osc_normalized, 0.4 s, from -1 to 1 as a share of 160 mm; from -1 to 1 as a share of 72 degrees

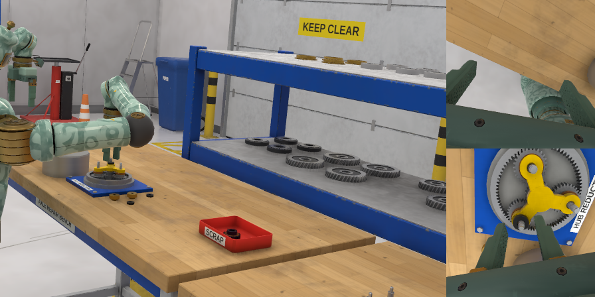R 538 -121 87, 0 1 -100, -99 -16 0, 36. L 511 337 198, 0 1 -100, 0 -100 -1, 110. Base. Camera -782 -1636 537, 76 62 -19, 64 -76 9

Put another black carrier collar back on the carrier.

[-0.108, -0.228, 0.182, 0.000, 0.002, 0.040, 0.34, 0.000, 0.000, 0.000, 0.000, 0.000, 0.000, -1.00, 0.000, 0.000, 0.000]
